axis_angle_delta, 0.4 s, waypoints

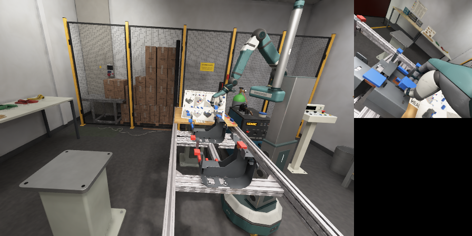R 215 445 212, -4 3 -100, 43 90 1, 18, tips 15 30 125, 21 62 126, 4 63 126. Base. Camera -752 1220 517, 86 -38 -34, -39 -92 5

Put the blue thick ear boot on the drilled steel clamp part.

position: 0.0 -0.1 -1.0; rotation: -0.01 0.52 -0.85 0.3; gripper: 0.3; thumb: 0.2 2.1 -0.7; index: -0.1 -1.3 -0.5; middle: 0.1 -0.8 -0.3
base: 0.0 0.0 0.0
